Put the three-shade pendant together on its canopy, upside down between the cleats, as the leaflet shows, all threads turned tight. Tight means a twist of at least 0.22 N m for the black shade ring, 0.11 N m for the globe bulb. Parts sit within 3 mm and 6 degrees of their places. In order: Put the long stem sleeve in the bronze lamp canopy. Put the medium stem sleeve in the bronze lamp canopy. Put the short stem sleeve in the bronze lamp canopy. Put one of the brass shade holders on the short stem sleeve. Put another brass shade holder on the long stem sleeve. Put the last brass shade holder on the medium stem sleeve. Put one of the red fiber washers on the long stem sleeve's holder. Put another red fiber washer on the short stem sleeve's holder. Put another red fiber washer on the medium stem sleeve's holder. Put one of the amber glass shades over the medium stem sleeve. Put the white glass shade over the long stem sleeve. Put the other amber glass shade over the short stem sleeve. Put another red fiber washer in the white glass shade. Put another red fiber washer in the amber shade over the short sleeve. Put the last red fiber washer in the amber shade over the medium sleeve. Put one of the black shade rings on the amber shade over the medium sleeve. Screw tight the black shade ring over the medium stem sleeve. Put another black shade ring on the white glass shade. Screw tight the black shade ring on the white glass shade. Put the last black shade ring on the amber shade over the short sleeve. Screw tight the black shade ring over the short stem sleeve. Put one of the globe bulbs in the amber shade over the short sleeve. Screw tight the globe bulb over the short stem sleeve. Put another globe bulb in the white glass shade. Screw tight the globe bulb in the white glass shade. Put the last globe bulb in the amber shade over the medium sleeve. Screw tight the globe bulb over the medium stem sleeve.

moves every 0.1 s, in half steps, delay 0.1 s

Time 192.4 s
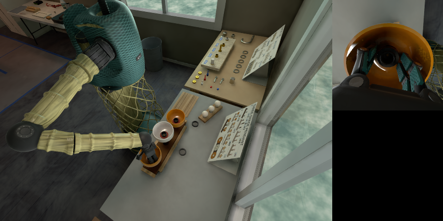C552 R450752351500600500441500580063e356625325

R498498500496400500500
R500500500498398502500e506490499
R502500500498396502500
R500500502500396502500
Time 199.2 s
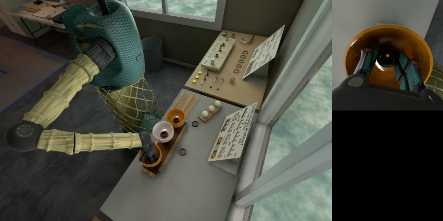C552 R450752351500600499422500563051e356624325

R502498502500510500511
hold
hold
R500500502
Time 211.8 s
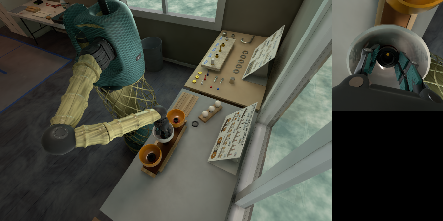C552 R471743387500600501414500550050e388628321

hold
hold
R500498502498480500500
R500500500496438500500
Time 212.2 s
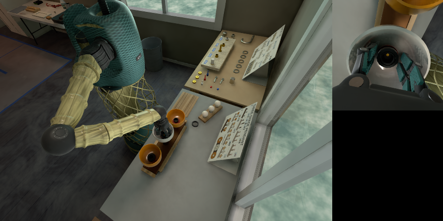C552 R471743387500600501414500550063e388628321

R500500500496406500500e512486501
R500500500498394502500
R500500500500394502500
R502498500500394502500e512482501
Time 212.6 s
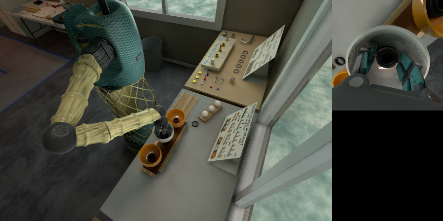C552 R471743387500600499400500493063e391625321

R502498502498394502500
R500500502498392502500
R500498502500392500500e512478503
R502498502500394502500
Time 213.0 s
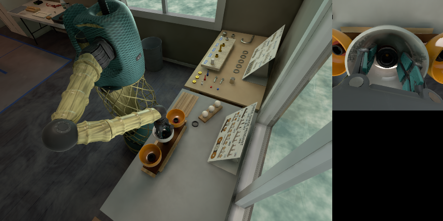C552 R471743387500600499436499423063e394620322

R500500502498394502500e520480504
R500500502498394502500
R500498500500392502500e520474506
R502498500500394502500
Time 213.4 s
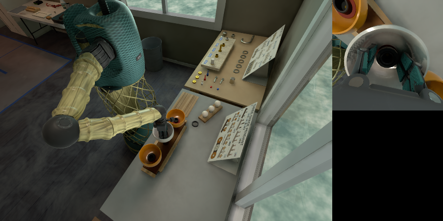C552 R471743387500600499510499401063e398615323

R500500502500394502500e523468506
R500500502498392500500
R502498500498392500500e527468511
R502498502498394502500
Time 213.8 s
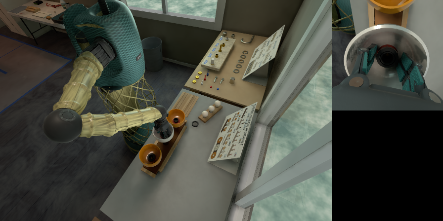C552 R471743387501600499578499438063e403608324

R500500502500394502500e533464513
R500498500500394502500e531466515
R500498500498392502500
R500498502498388502500e546454523
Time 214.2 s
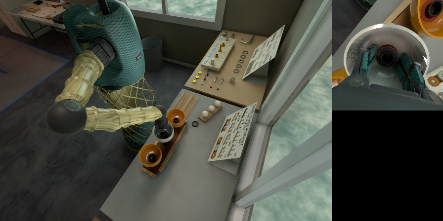C552 R471743387500600500599500512063e410601327

R500500502500388502500
R502500502500388502500e551452529
R500498500498388502500
R500498500498388502500e560450538
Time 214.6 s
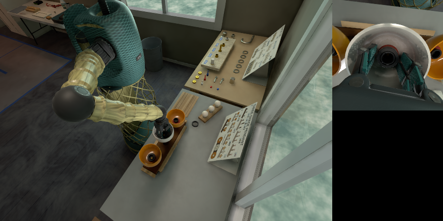C552 R471743387500600500558500582063e420591333

R500500502500396502500
R502500502500416502500e553462537
R500498500500442500500
R500498500500472500500
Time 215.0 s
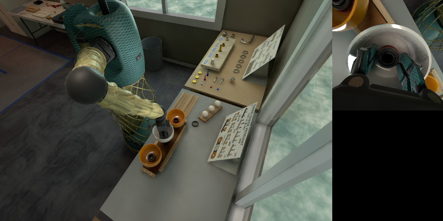C552 R471743387500600499486501599063e433581341

R500500502500494500482
R500500502
hold
hold
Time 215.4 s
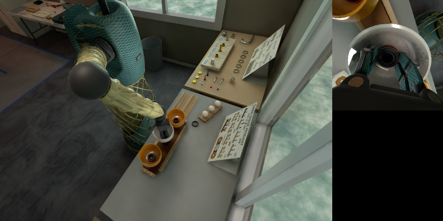C552 R471743387500600500474501597052e435579343

R500500500500518500500
R500500500500562500500e461530470
R500500500500598500490e436548453
R500500500500614498500
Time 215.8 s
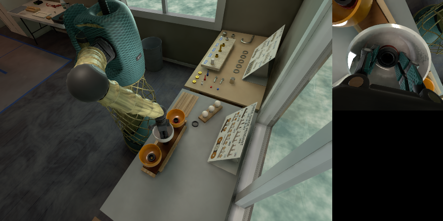C552 R471743387500600499494501600052e431582340

R500500500500614498500e436556457
R500500500500612498500
R500500500500612496500e441552468
R502500500500610496500e446550473
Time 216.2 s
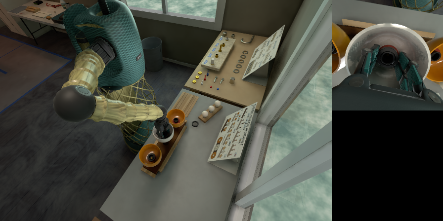C552 R471743387499600499570501571052e418593332

R502500500502610496500
R502500500502610496500e454546479
R502500500500608496500
R502500500500608496500e457544484
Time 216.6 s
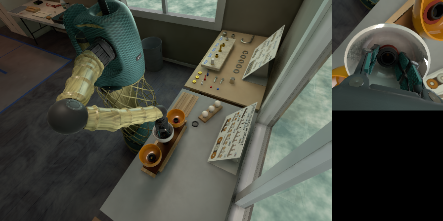C552 R471743387499600499600501497052e409602327

R502500500498610496500
R502500500498608496500e467538489
R502500500498606496500
R502500500498604496500e471532491
